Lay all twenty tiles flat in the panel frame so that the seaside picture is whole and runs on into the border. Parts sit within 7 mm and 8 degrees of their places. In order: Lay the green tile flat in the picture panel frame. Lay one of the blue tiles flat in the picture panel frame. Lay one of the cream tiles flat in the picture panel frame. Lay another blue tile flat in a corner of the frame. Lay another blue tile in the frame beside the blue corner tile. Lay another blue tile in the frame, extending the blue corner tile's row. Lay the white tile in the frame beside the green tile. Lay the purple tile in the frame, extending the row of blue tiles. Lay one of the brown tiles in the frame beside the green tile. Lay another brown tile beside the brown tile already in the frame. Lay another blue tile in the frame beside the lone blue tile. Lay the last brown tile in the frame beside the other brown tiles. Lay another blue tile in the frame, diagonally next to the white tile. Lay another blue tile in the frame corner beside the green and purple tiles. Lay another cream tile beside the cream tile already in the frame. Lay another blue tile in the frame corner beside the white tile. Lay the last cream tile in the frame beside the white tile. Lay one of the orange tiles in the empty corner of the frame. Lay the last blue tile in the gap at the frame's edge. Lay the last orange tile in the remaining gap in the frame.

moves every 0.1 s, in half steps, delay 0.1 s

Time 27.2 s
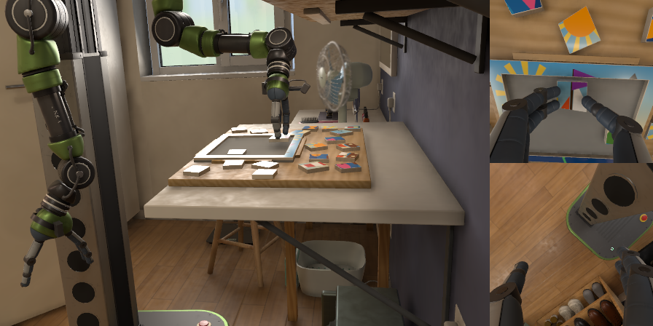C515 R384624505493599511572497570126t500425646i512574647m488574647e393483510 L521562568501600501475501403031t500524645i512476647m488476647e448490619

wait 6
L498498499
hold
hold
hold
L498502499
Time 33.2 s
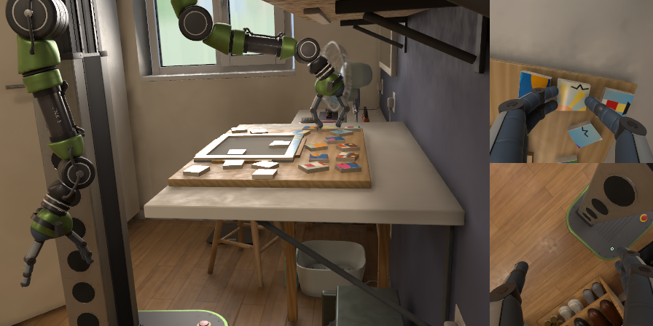C515 R384624505493599511572497570126t500425646i512574647m488574647e393483510 L564568624499600500599502487039t500529645i512473646m488473646e464487624

hold
Lt500496500i500504500m500504500
Lt500495500i500505500
Lm500505500
Li500502500m500502500
Lt500493497i500506498m500506498
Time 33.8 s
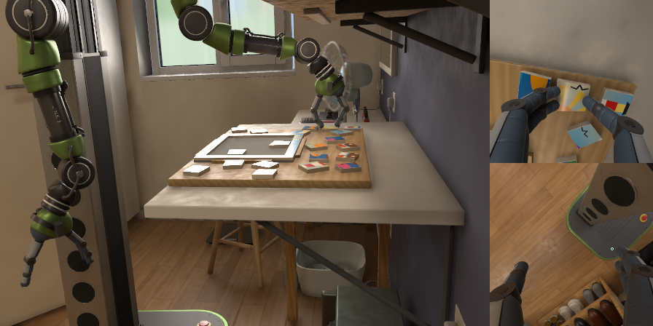C515 R384624505493599511572497570126t500425646i512574647m488574647e393483510 L564568624499600500599501487033t500525645i512476647m488475647e464487624

Lt500487496i500510497m500510497
L498498499
L498486499t500486496i500511497m500511497
L498472499500502500500
L496468499498508499500
L491472495500520500500
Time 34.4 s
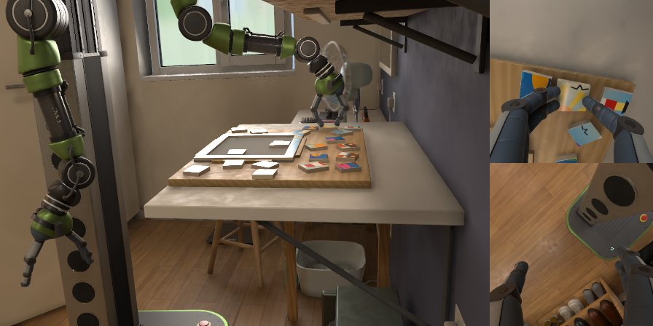C515 R384624505493599511572497570126t500425646i512574647m488574647e393483510 L564565624499600500599502486033t500525645i512476647m488475647e463487624

L484482491500540500500
L475490486500560500500
L467496483500582500500
L461496478500598500500
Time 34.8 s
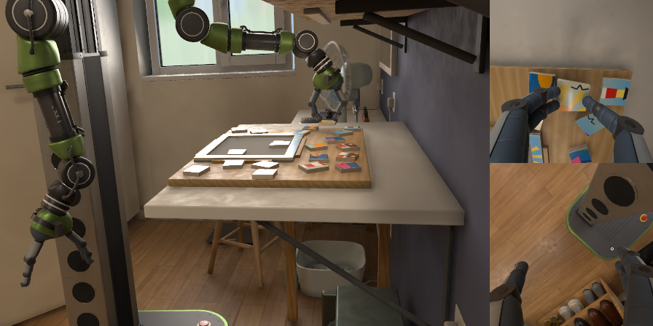C515 R384624505493599511572497570126t500425646i512574647m488574647e393483510 L561563622499600501593502463033t500525645i512476647m488475647e461488625

L461496475498606499500
L461496475497610500500
L460496473497612500500
L460496473500612500500
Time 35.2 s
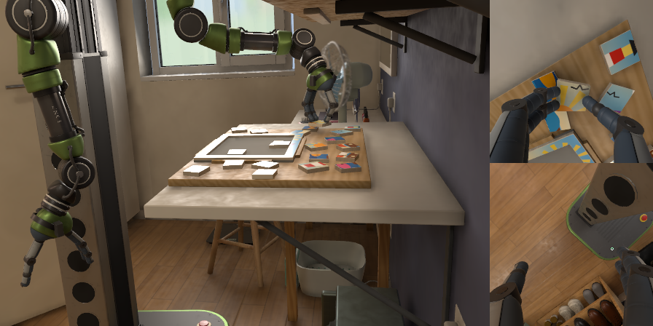C515 R384624505493599511572497570126t500425646i512574647m488574647e393483510 L555562619499600501563502422032t500525645i512476647m488475647e461488625

L458498475500612500500
L458498475500610500500
L458494475504610501500
L458490472513610498500
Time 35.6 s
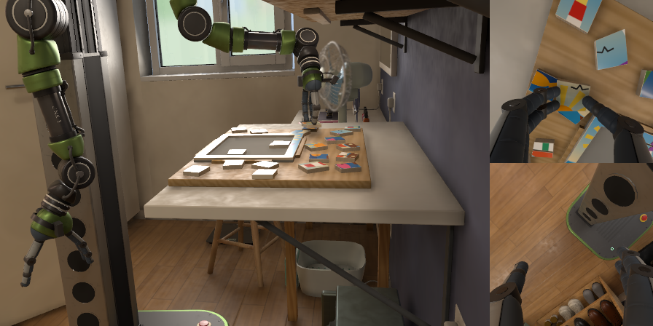C515 R384624505493599511572497570126t500425646i512574647m488574647e393483510 L548562615500600502503502400032t500525645i512476647m488475647e464487625

L457486474522608493500
L455484472527608486500
L454484474526608482500
L454486474520608480500
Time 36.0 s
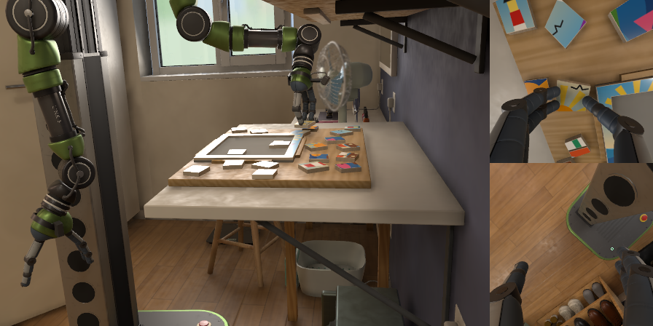C515 R384624505493599511572497570126t500425646i512574647m488574647e393483510 L542560611508599510444513418032t500525645i512476647m488475647e462488623

L455490475513610482500
L456494478507610485500
L457496479505610491500
L457498479501610496500
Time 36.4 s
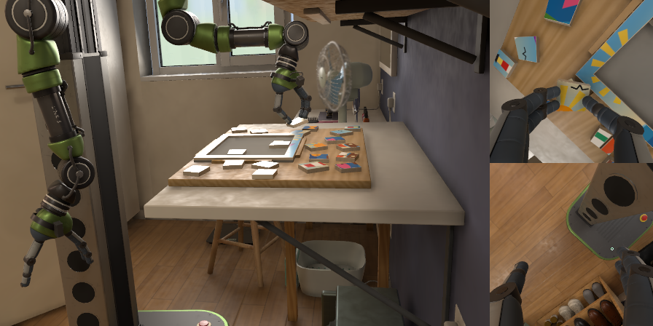C515 R384624505493599511572497570126t500425646i512574647m488574647e393483510 L534558606527596507407528475032t500525645i512476647m488475647e450490621

L458500478501610498500
L458500478500610500500
L458500478500610503500
L461500478502610504500
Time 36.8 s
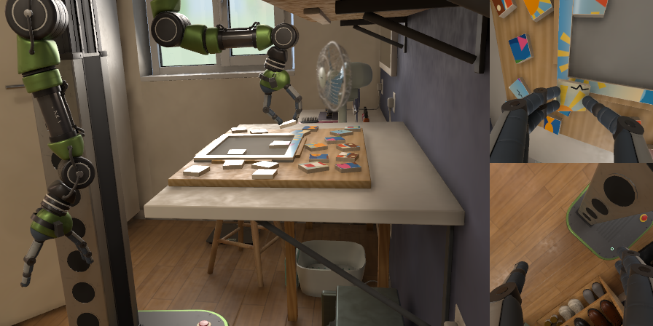C515 R384624505493599511572497570126t500425646i512574647m488574647e393483510 L528558602528596492409529528032t500525645i512476647m488475647e445491622

L461504478506610508500
L463506476512610510500
L464508475519610511500
L464508475523610509500
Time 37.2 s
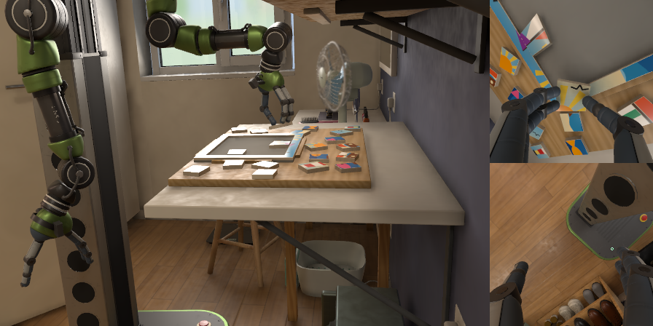C515 R384624505493599511572497570126t500425646i512574647m488574647e393483510 L521559598513597480448524582032t500525645i512476647m488475647e442491622

L465510476528602508500
L468512478527590505500
L475512484524570502500
L481508489518548500500
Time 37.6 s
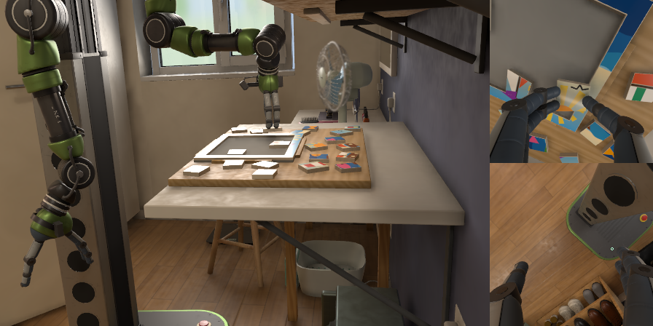C515 R384624505493599511572497570126t500425646i512574647m488574647e393483510 L515561594500600492501508600032t500525645i512476647m488475647e440491622

L490504494511526499500
L494502498504512498500
hold
hold
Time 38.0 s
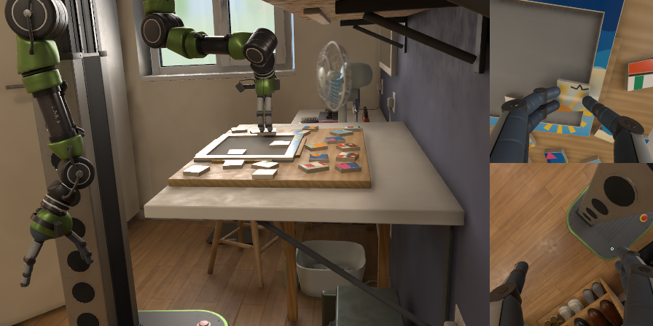C515 R384624505493599511572497570126t500425646i512574647m488574647e393483510 L513562593500600499518501598032t500525645i512476647m488475647e439491623

hold
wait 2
L500510500500500503500
L500518500500498503500
L500522503
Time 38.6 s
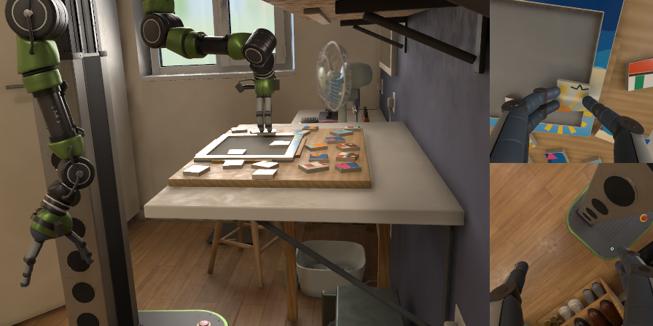C515 R384624505493599511572497570126t500425646i512574647m488574647e393483510 L513562593500600498518502598032t500525645i512476647m488475647e439491623

L500520503
hold
hold
hold
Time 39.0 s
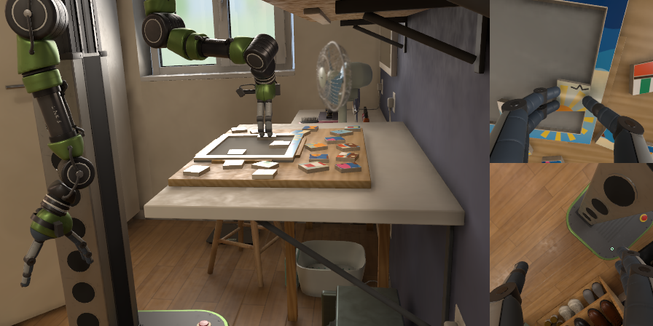C515 R384624505493599511572497570126t500425646i512574647m488574647e393483510 L513566593499600498517502599032t500525645i512476647m488475647e440491622

hold
Lt500488496i500510497m500510497
Lt500494498i500504498m500504498
Lt500501500i500499500m500499500
Lt500504500i500496500m500497500
Lt500505500m500496500
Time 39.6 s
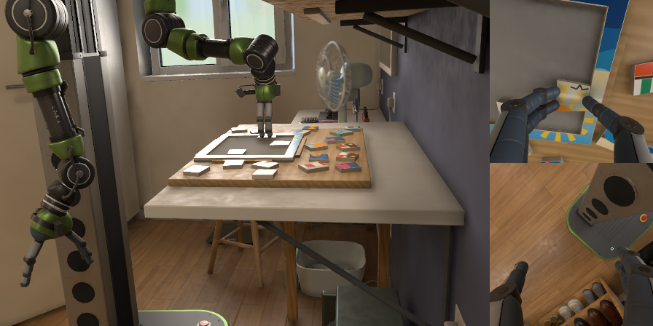C515 R384624505493599511572497570126t500425646i512574647m488574647e393483510 L513566593499600498517502599033t500525645i512475646m488475646e440491622

Lm500497500
L502496501t500501500i500499500
L500488503
L503482505
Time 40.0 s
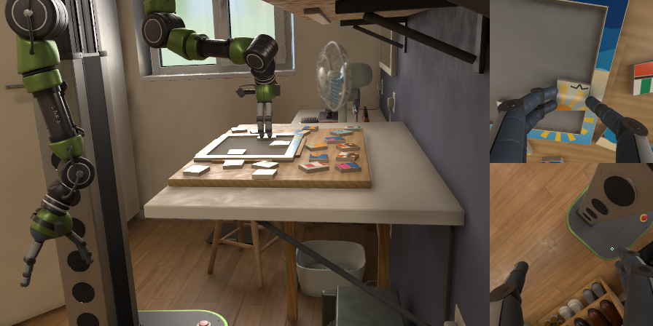C515 R384624505493599511572497570126t500425646i512574647m488574647e393483510 L513566593499600498517502599040t500530645i512472646m488472646e440491622

L511482512500500497500
L528480526
L549474547
L571474568500502500500
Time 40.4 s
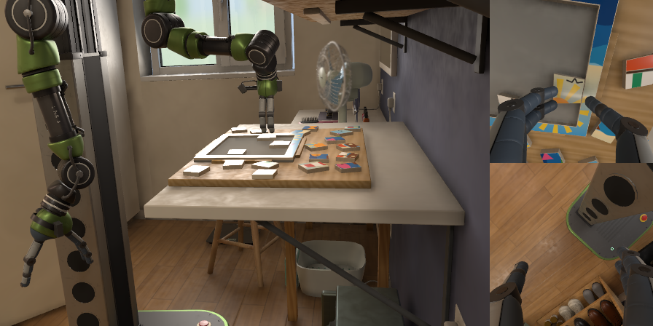C515 R384624505493599511572497570126t500425646i512574647m488574647e393483510 L516563596500600498517502599040t500529645i512472646m488472646e439491622

L591482585
L601496597502506501500
L607510602503508500500
L604520599503510500500
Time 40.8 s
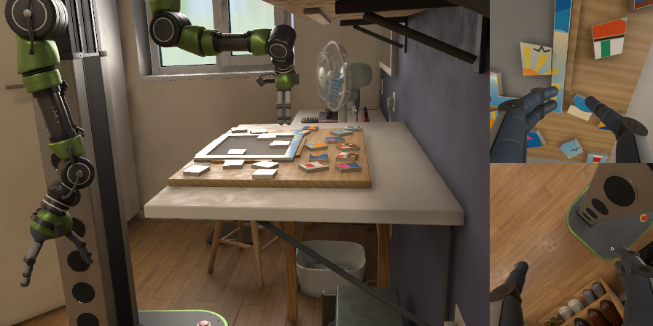C515 R384624505493599511572497570126t500425646i512574647m488574647e393483510 L533560612499600498520502598040t500529645i512472646m488472646e449490620

L597526593503512497500
L579524577501512498500
L557516556501510498500
L535508535
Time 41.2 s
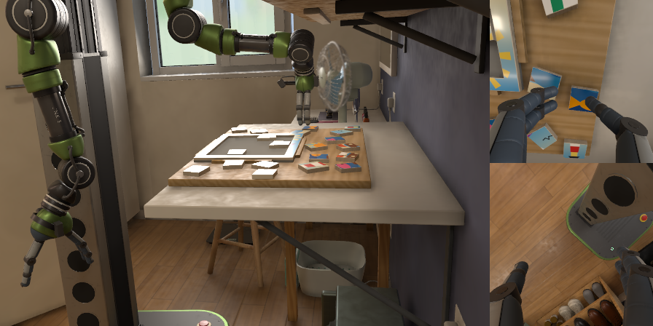C515 R384624505493599511572497570126t500425646i512574647m488574647e393483510 L547564625499600498526502597040t500529645i512472646m488472646e460488620

hold
hold
hold
hold
hold
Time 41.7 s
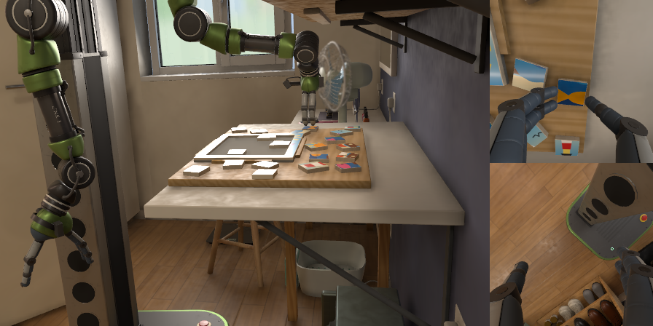C515 R384624505493599511572497570126t500425646i512574647m488574647e393483510 L549565627499600499527501596040t500529645i512472646m488472646e462488621

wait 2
L498506499i500501500m500501500
L498514499501502498500t500495499i500504499m500504499
L498518499t500499500i500501500m500501500
L497516500t500494499i500505499m500505499
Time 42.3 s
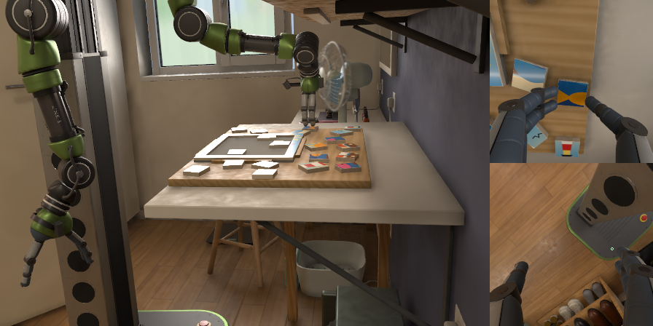C515 R384624505493599511572497570126t500425646i512574647m488574647e393483510 L549566627500600499527501596036t500527644i512474646m488474646e462487620

L499510502t500500501i500501500m500500501
Lt500496500i500504500m500503500
Lt500503501i500498501m500498501
hold
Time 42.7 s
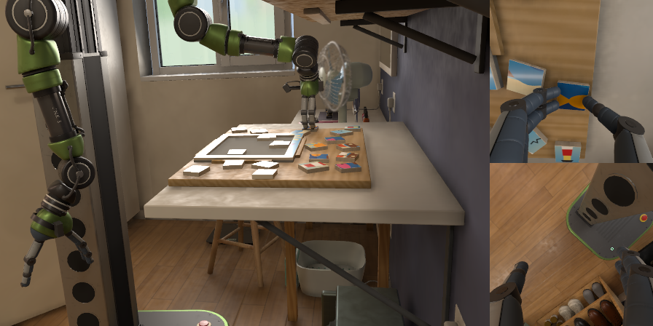C515 R384624505493599511572497570126t500425646i512574647m488574647e393483510 L549568627500600500528500596032t500525645i512476646m488475646e463487620

Li500497500
hold
Lt500496500i500504500m500505500
hold
Lt500495500
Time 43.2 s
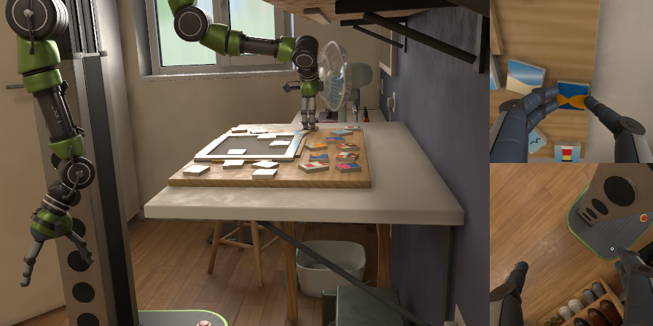C515 R384624505493599511572497570126t500425646i512574647m488574647e393483510 L549568627500600500528500596036t500527645i512474646m488474647e463487620

L497502500t500496499i500503499m500504499
Lt500489496i500508497m500509497
Lt500484494i500512496m500513496
L499494502t500486495i500511497m500512496
L499480502
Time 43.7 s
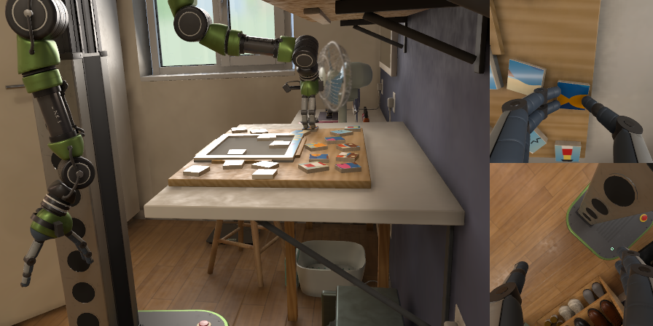C515 R384624505493599511572497570126t500425646i512574647m488574647e393483510 L549568627500600499528501596031t500524645i512476646m488476647e462487620

L496470499500494500500
L493468496500488500500
L481474492497470500500
L468480486494450500500
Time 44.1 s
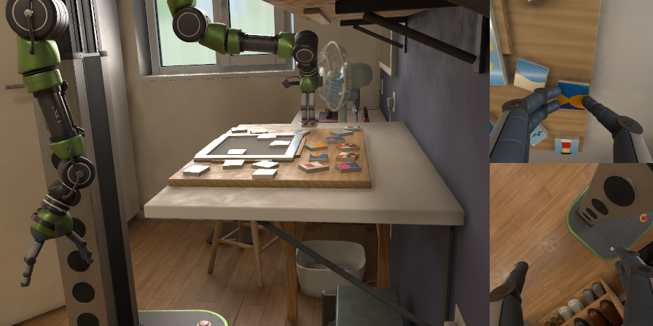C515 R384624505493599511572497570126t500425646i512574647m488574647e393483510 L549564627500600499524501597031t500524645i512476647m488476647e461488621

L454482480486428501500
L443482475474410499500
L435480474467398493500
L428480473467392490500
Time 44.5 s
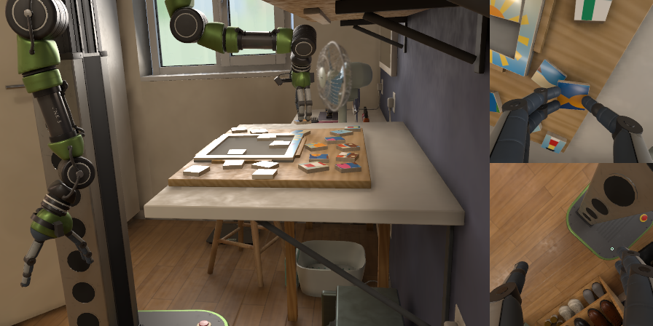C515 R384624505493599511572497570126t500425646i512574647m488574647e393483510 L541561623503600490482510598031t500524645i512476647m488476647e459488621

L425482471472390487500
L425482468478388486500
L425486465485388487500
L425490465491388489500
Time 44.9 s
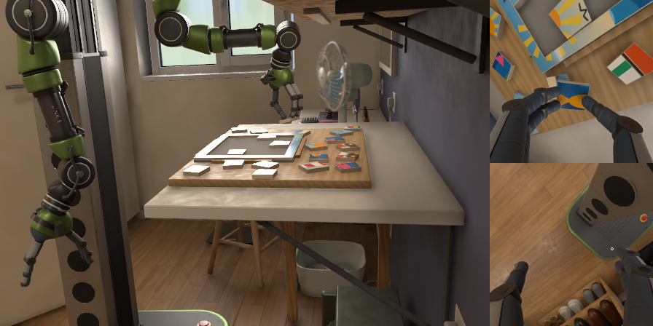C515 R384624505493599511572497570126t500425646i512574647m488574647e393483510 L530558618521596482430527566031t500524645i512476647m488476647e447490623

L425496465495388493500
L426498463497388497500
L428500465499386502500
L428502465498386506500
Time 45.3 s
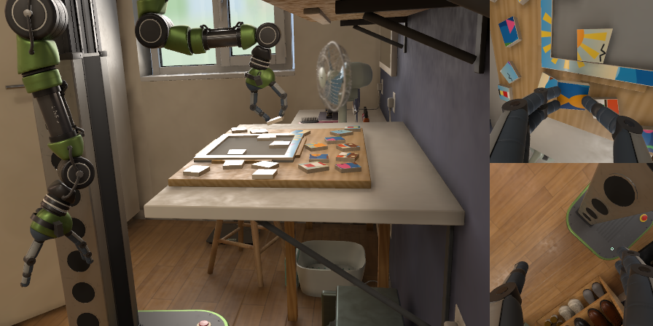C515 R384624505493599511572497570126t500425646i512574647m488574647e393483510 L518557612532595497406532510031t500524645i512476647m488476647e433491624

L428504465497388510500
L428504465493388515500
L428508465486388520500
L425512465481388523500
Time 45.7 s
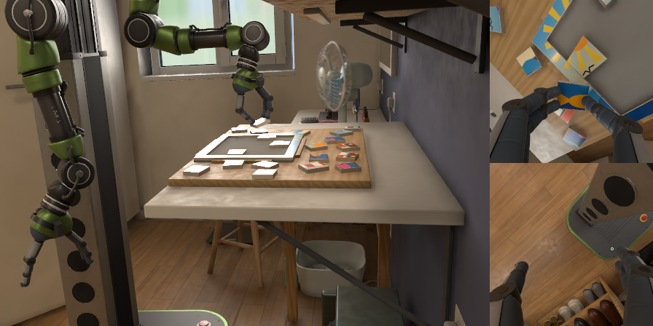C515 R384624505493599511572497570126t500425646i512574647m488574647e393483510 L506557607523596514417527451031t500524645i512476647m488476647e425490626

L428518467475394523500
L432520471470402519500
L443520475473418514500
L456514481481440507500
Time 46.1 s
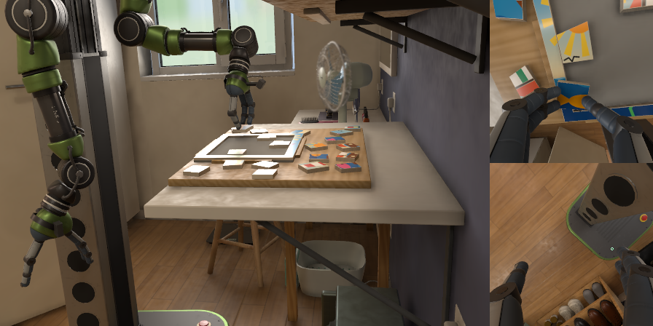C515 R384624505493599511572497570126t500425646i512574647m488574647e393483510 L493561600503600506464507407031t500524645i512476647m488476647e414488627

L473508488489462504500
L487504494
hold
hold
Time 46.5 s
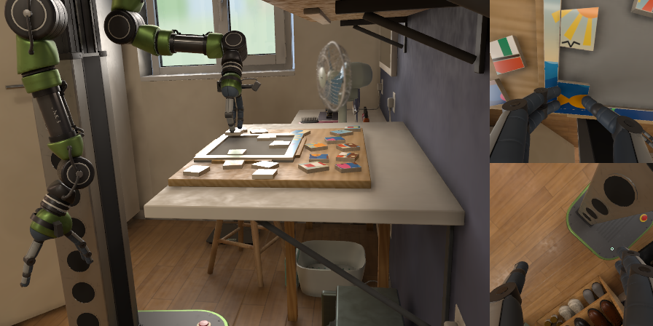C515 R384624505493599511572497570126t500425646i512574647m488574647e393483510 L489562599500600502480502402031t500524645i512476647m488476647e410486628

hold
L502500501500500500500
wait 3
L500500500
hold
hold
L500510500
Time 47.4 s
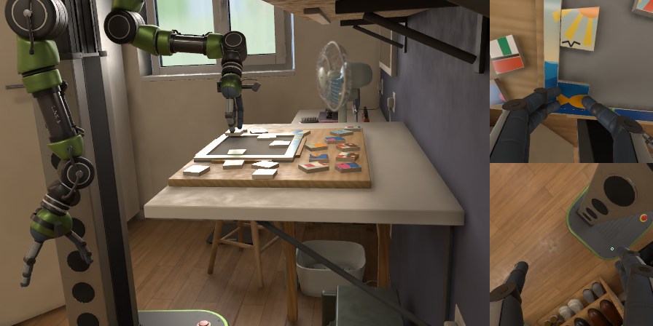C515 R384624505493599511572497570126t500425646i512574647m488574647e393483510 L489562599500600502480502402031t500524645i512476647m488476647e410486628

L500518500
L499524502
L499522504
L499514504
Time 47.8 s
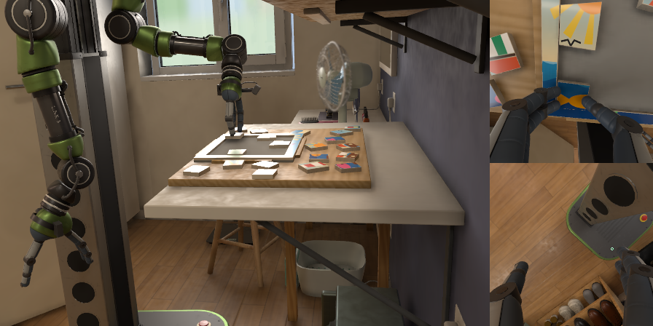C515 R384624505493599511572497570126t500425646i512574647m488574647e393483510 L489565599500600502480502402031t500524645i512476647m488476647e410487627

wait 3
Lt500488496i500509497m500510497
Lt500494498i500504498m500505498
Lt500501500i500499500m500499500
Lt500504500i500497500m500497500
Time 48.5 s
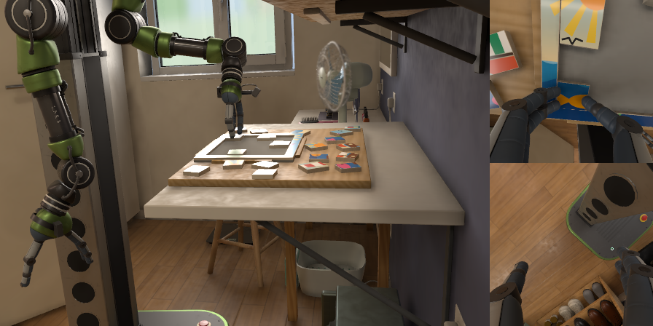C515 R384624505493599511572497570126t500425646i512574647m488574647e393483510 L489566599500600502480502402031t500524645i512476646m488476647e410487627

Lt500505500m500496500
Lm500497500
L500496500m500499500
L500488500t500500501
